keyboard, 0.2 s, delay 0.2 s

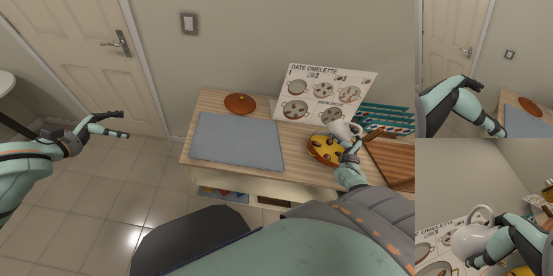R 624 477 387, -22 5 97, 88 -42 22, 62, tips 13 2 105, 19 78 107, 4 76 106. L -240 317 271, 79 45 42, 48 -3 -87, 81, tips 13 10 103, 18 -89 104, 3 -89 105. Base. Camera 604, 3 81 58, 100 -3 0

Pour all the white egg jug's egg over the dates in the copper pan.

R> x15
